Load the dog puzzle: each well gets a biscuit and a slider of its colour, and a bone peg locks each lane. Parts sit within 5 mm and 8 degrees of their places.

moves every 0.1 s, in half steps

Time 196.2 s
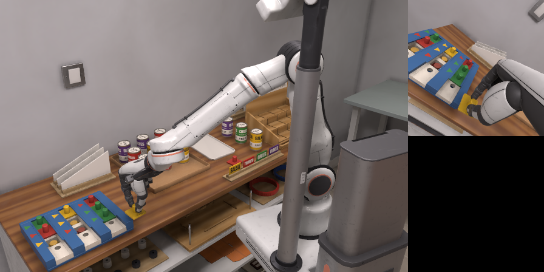C526 R446685495495600506431493572002t521548676i523582678m509562593r486558583l470558575e562570491

R433494402498502500500m500501497r499501497l500501498
R436500404498502502500
R442508416498502502500m500502498r500502499
R451514429
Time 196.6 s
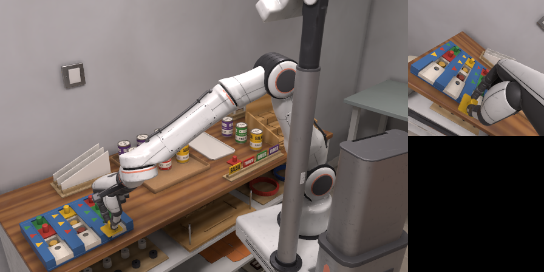C526 R432685474496600506433493574003t521548676i523582678m509563590r486559580l469559573e547576483

R463520448498500502500
R476522466r499502499
R489520483498500502500
R496516494
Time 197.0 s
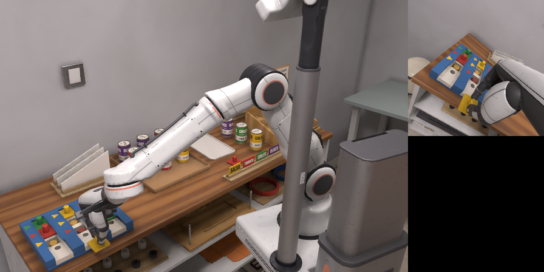C526 R426690465496600506433493574004t521548676i523582678m509564589r485561579l469559573e539581477

R498508500
hold
hold
hold
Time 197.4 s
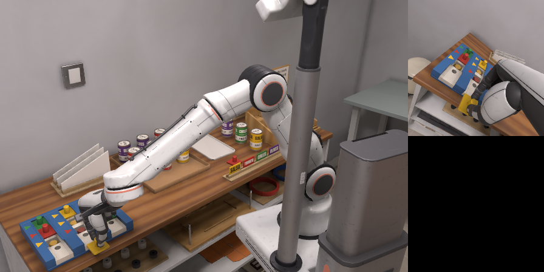C526 R425691465495600505433493574004t521548676i523582678m509564589r485561579l469559573e539581477

R495498508498502498500
R489498515498504496500
R481498521
R480500525
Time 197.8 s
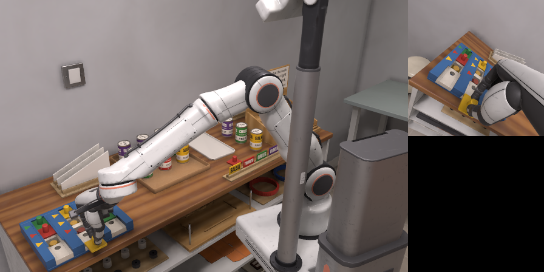C526 R422691468497600504435495575004t521548676i523582678m509564589r485561579l469559573e537582478

R474502534
R472504536
R468502538
R467500540
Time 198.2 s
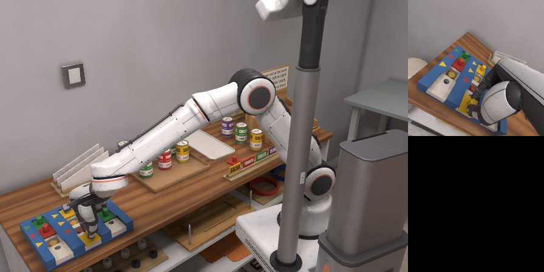C526 R415692475497600504434495575004t521548676i523582678m509564589r485561579l469559573e533584480

R461500549
R454500555
R448498562
R448498562
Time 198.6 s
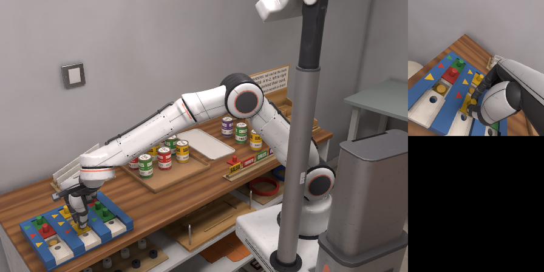C526 R404692488498600504434495575004t521548676i523582678m509564589r485561579l469559573e526589483

R457498553
R470498538
R480496527
R485498519
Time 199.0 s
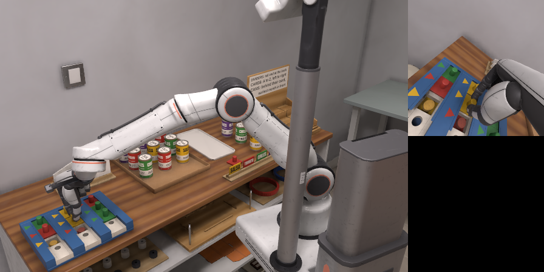C526 R398692495498600504434496575004t521548676i523582678m509564589r485561579l469559573e521592486

R493498509
hold
hold
R502496500t502507498i501494498
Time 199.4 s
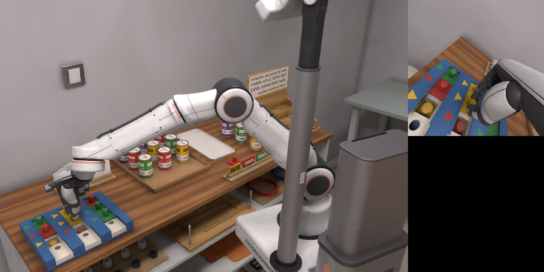C526 R397692496497600504434495575004t521548676i523582678m509564589r485561579l469559573e521593487

Rt500502499i500498499
R502496502t500499500i500501500l500500501
R502496502t500499500i500501500l500500501
R502492500t500499500i500502500l501500500
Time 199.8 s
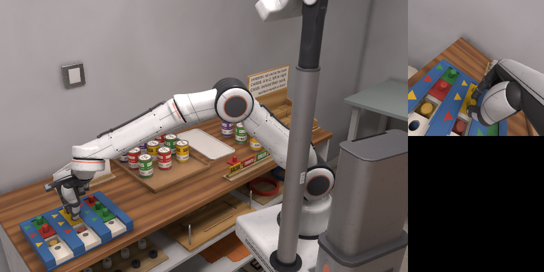C526 R397692496497600504434495575007t522546677i523583678m509564589r485561580l468559573e521593487

R504488500t500498500i500503500l501500500
R510480503t500495500i499507500m500499502r500499502l501499501
R519474511t500490500i499512500m500501505r500500505l500499502
R534470524t500489500i499513500m500500507r500499506l501496505
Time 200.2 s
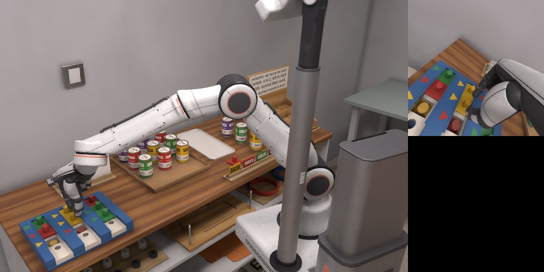C526 R399688497497600504435495575015t521541677i522591678m510564592r485560582l469558574e523590487

R551472539m499498511r501495507l501498508
R572474557500498500500r501496506l501499507
R591476570m500500503r500499506l501500505
R599480576500498500500m500500503r500501505
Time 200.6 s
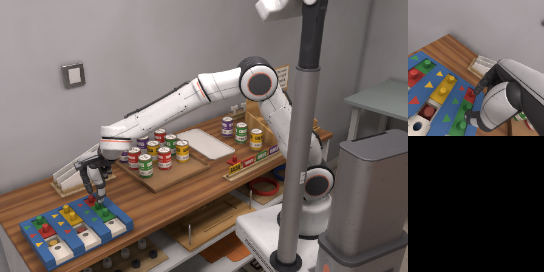C526 R416682510496600504434494574027t521533677i522600678m509562601r486557591l470556583e537580493

R599484578500496498500m500500503r500500503l501500502
R599488578r500500502
R599490576502498498500m500500502l500500501
R601492575
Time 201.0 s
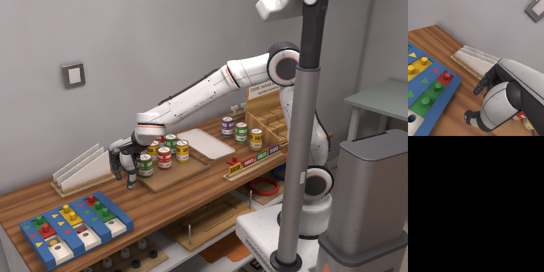C526 R437680527496600504432494573027t521533677i522600678m509562605r486557594l470556584e556571498

R601494577502498498500
R599496578
R599498578500498498500
R599498576500498500500
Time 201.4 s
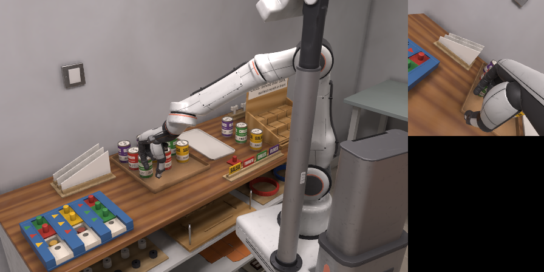C526 R459680544495600504430494571027t521533677i522600678m509562605r486557594l470556585e574568498

R599498576
R599500576502498498500
R597502576502498498500
R589502568
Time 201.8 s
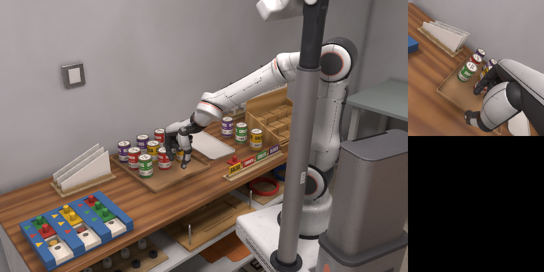C526 R477680559495600504429494570027t521533677i522600678m509562605r486557594l470556585e587568494

R578502559502500498500
R570502554502498498500
R568502552
R563502550
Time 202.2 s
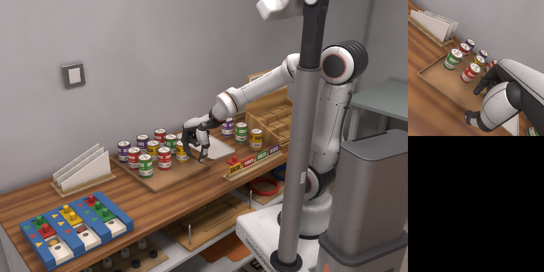C526 R494681572494600504428493569027t521533677i522600678m509562605r486557594l470556585e591568489

R561504548502498498500
R563508548
R563508548
R565510550502498498500
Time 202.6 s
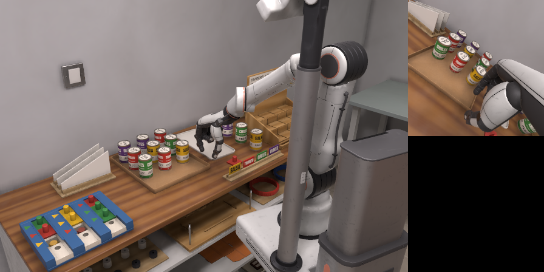C526 R507682582494600504428493569027t521533677i522600678m509562605r486557594l470556585e589568487

R572514553
R578518559502498498500
R580520561
R580528561500498498500
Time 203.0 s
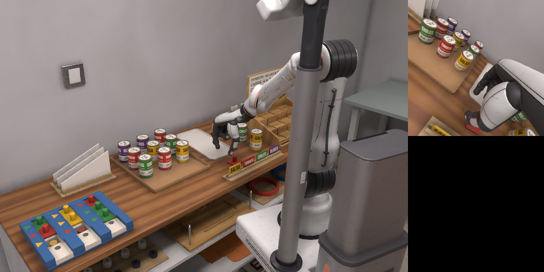C526 R523686595494600504427493568027t521533677i522600678m509562605r486557594l470556585e584568491

R568532552
R549532539502498498500
R532530524
R517524511
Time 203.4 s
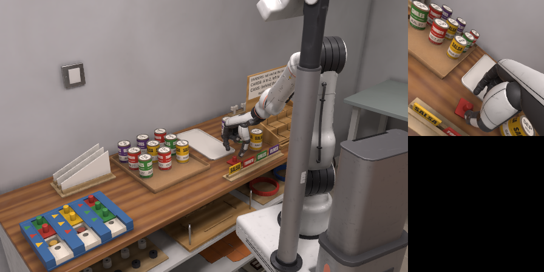C526 R533693603494600504426493567027t521533677i522600678m509562605r486557594l470556585e581568501

R508518503
R502510500
R500502498
hold
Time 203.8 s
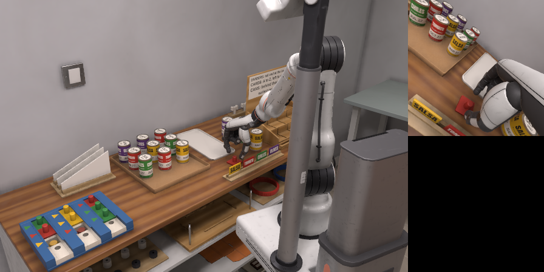C526 R533695603495600505426493567027t521533677i522600678m509562605r486557594l470556585e581568503

hold
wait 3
R500498498
hold
hold
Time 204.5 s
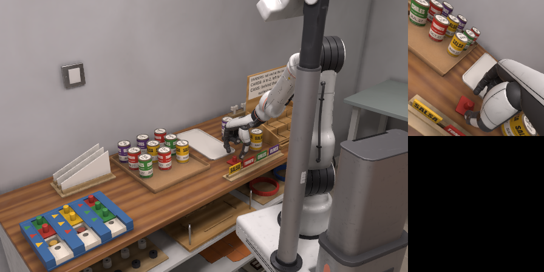C526 R533695603495600505426493567027t521533677i522600678m509562605r486557594l470556585e581568503

R500506500t500502500i499499500
R500512500t500505500i499496500
R500516498i500495500
R502514498t500504500i500495500
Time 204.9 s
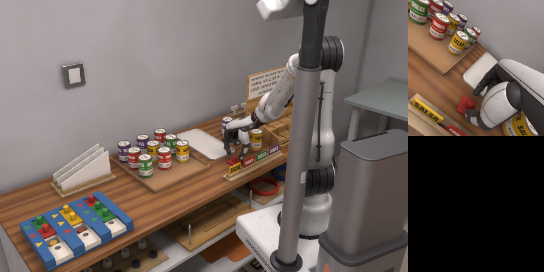C526 R533697603495600505426493567021t521537677i521597678m509562605r486557594l470556585e581568505

R502512500t500504500i500495500
R502508500t500504500i500495500
R500506500t500504500i500495500
R500504498t500504500i500494500
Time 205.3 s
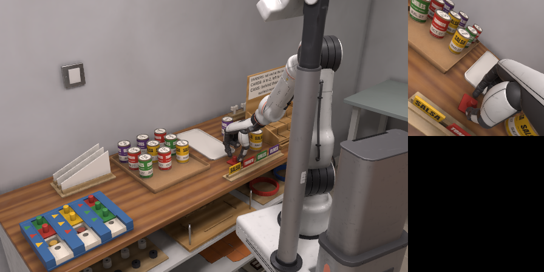C526 R533699603495600505426493567014t522541677i522592678m509562605r486557594l470556585e580568507

Rt499504500i500494500
Rt500504500i501494500
R502500500t500504500i501494500
Rt500504500i501494500
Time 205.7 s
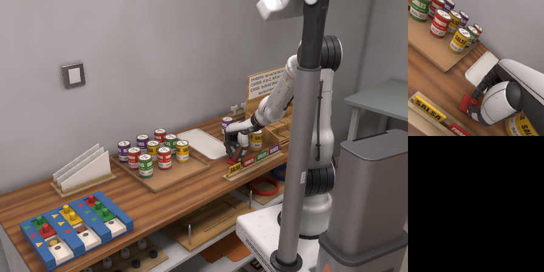C526 R533699603495600505426493567005t521546677i523584678m509562605r486557594l470556585e580568507

Rt500504500i500494500
Rt500502499i500497499r500500499
R502494500t501506498i501493497m500500497r500500497l501500498
R500488498t501510497i502490496m500499495r500500496l501501496
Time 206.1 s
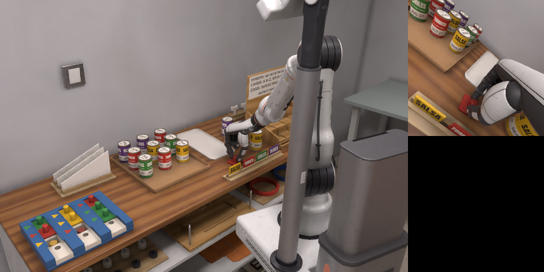C526 R533699603495600505426493567004t521547677i522582678m509562605r486557593l470556584e580568507

R498476496r500500496
R491468491t501511497m500500495r500500496l501501496
R476462476m500500495r500500496l501501497
R459462459500502500500r500501496l501501497
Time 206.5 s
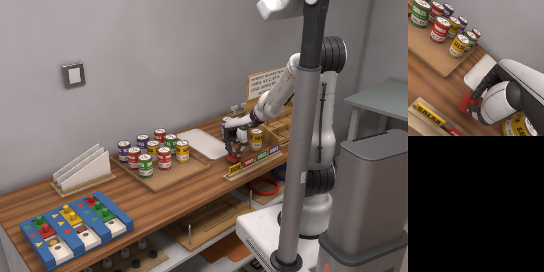C526 R532694601495600505426493567003t521547676i523581678m509562599r486557588l470557579e582568500

R440462438m500500496r500501496l500501497
R427464423m500500496r499501496l500500497
R431472424m500500496r499501496l500501497
R440480434498502502500m500500496r499501497l500501497
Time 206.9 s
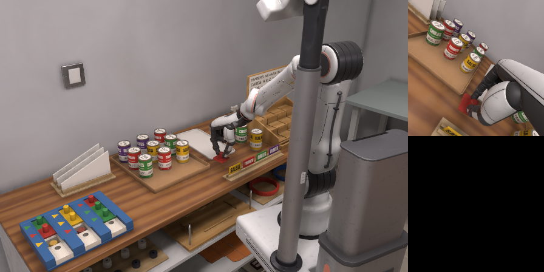C526 R517686585496600506426493567003t522547676i523581678m509562593r486558583l470558575e587568486

R446486439
R450488445m500501497r500502498l500501498
R455490449
R457490451498502502500
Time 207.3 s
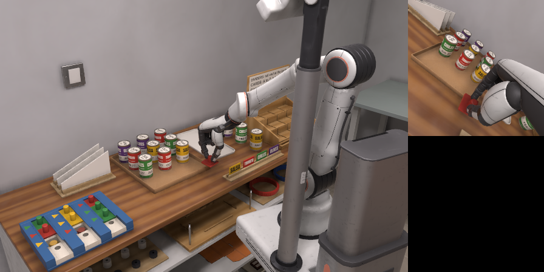C526 R506684574496600505427493568003t522548676i523581678m509563590r486560580l469560572e593569483

R457492449
R457492449
R457494449
R456496447498502502500
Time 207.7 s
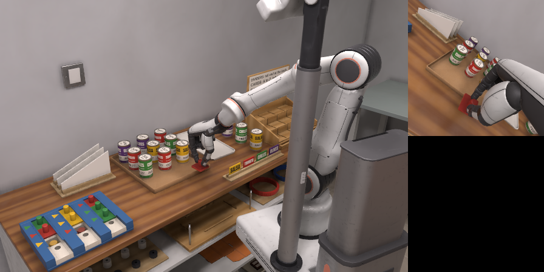C526 R497682563495600506428493569003t522548676i523581678m509563589r486560580l469560572e598570484

R454496445
R448496435
R439496424
R430496414498502502500
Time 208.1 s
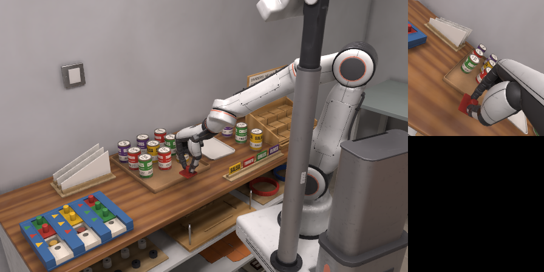C526 R485681549495600506429493570003t522548676i523581678m509563589r486560580l469560572e598569489

R426498407
R423500403498502500500
R423500401496502500500
R423500399496502500500
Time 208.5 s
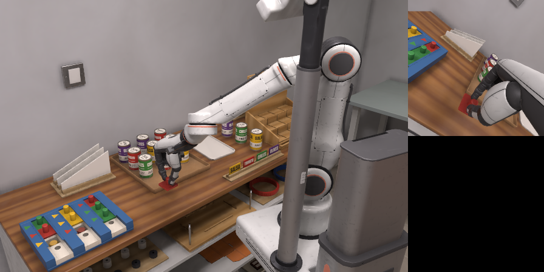C526 R471681530495600506430492571003t522548676i523581678m509563589r486560580l469560572e588568496

R427502401
R429502400
R427502401498502502500
R427504399
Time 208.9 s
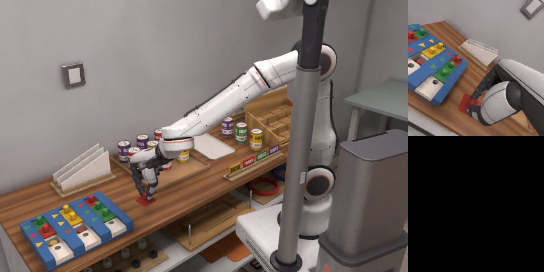C526 R452681506495600506432492572003t522548676i523581678m509563589r486560580l469560572e571568494

R429508398
R431510398496502500500
R431510398
R436514404
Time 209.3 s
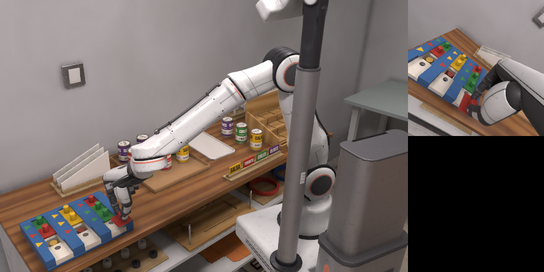C526 R437684483496600506433493574003t522548676i523581678m509563589r486560580l469560572e553573486

R444516413498500502500
R457518431
R469518450498500502500
R482518471
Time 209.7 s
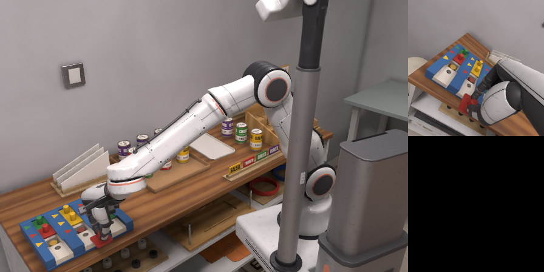C526 R426688467496600506433493574003t522548676i523581678m509563589r486560580l469560572e541580478

R491516487
R498510496
R500504500
hold
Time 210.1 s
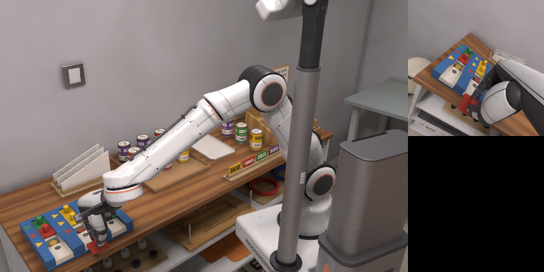C526 R425691464495600505433493574003t522548676i523581678m509563589r486560580l469560572e539581477

hold
hold
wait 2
R502498504
hold
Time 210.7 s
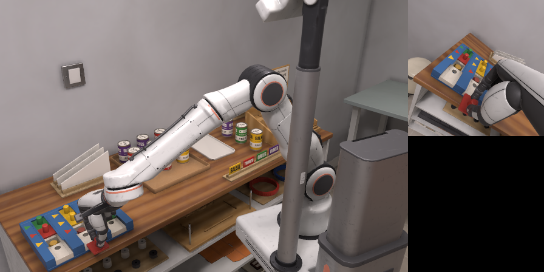C526 R425691465495600505433493574003t522548676i523581678m509563589r486560580l469560572e539581477

hold
hold
R495500508498502496500
R485500515497504492500
R479502523498502494500
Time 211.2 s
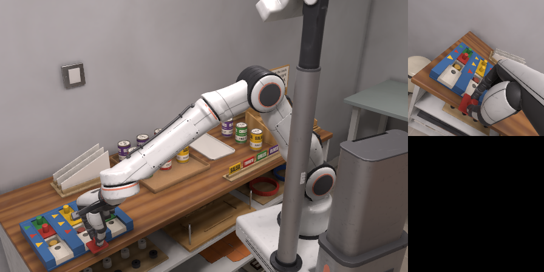C526 R424691466498600504434496575003t522548676i523581678m509563589r486560580l469560572e537582477

R478500528
R476502534
R470502536
R468504538
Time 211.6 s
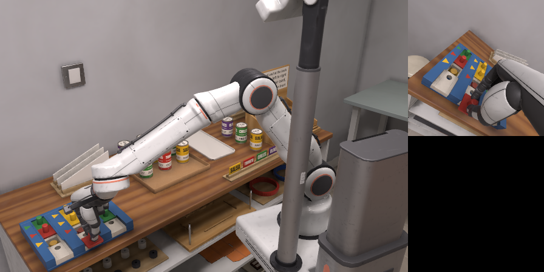C526 R418692473499600503434497575003t522548676i523581678m509563589r486560580l469560572e533584479

R469502540
R467500542
R465498542
R470498536
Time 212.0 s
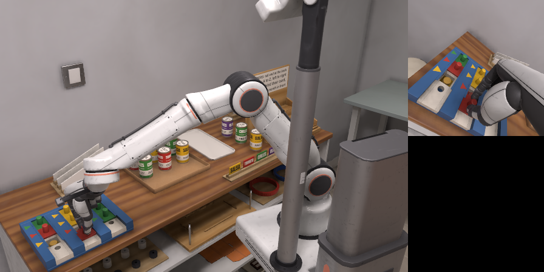C526 R410693481499600503434497575003t522548676i523581678m509563589r486560580l469560572e528587482

R476498532
R483498523
R487498517
hold
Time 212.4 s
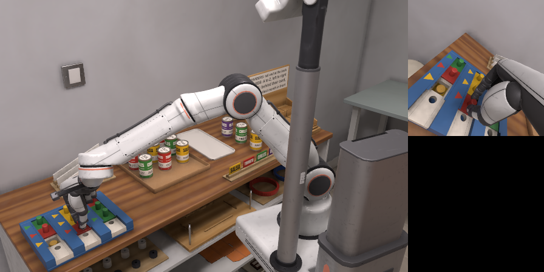C526 R405693487499600503434497575003t522548676i523581678m509563589r486560580l469560572e525589484

R500498502
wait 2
Rt501505499i500496499m500501500
R502496502t500501500i500499500m500500501
Rt500499500i500501500m500499500
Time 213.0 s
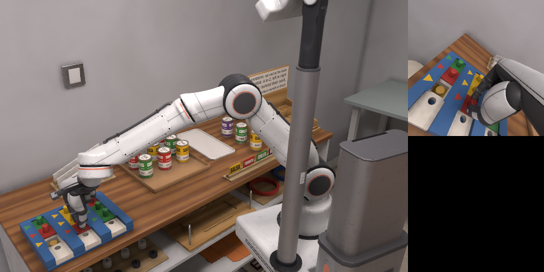C526 R405692487499600503434497575005t522547677i523582678m509563589r486560580l469560572e525589484

R502496502t500499500i500501500m500499500
R502494500t500498500i500502500
R502488500t500498500i500503500
R504480500t500492500i499510500m500499506r500500504l501497503
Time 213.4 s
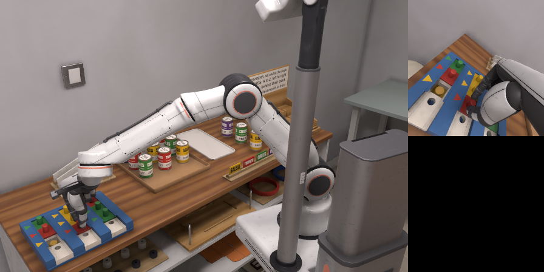C526 R405692487499600503434497575007t521544677i523584678m510562590r486560580l469560572e526589484

R504472502t500487500i499515500r500498505l500498504
R507460510t500490500i499513500m499500511r500496506l501497508
R511450521t500495500m499500508r500498508l500499505
R523448545m500500507
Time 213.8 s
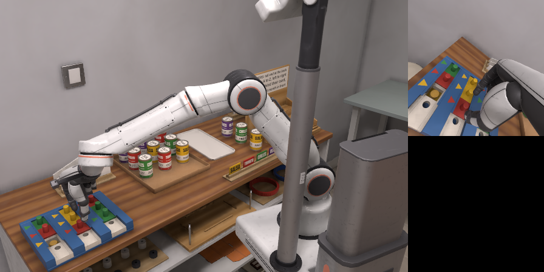C526 R406685488499600504434496575026t521533677i522599678m509561599r486557586l469556579e529586485

R530450566m500500503r500501505l501500502
R535462576m500501503r500500503l501500502
R535478572r500500503l501500502
R528494558l500500503
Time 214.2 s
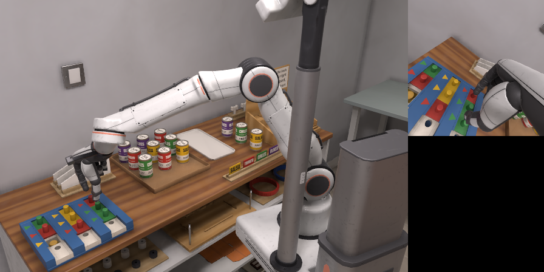C526 R413676504498600503434497575027t521532677i522600678m509562604r486557593l470556582e538580491

R519502539m500500501
R511504519l500499502
hold
hold
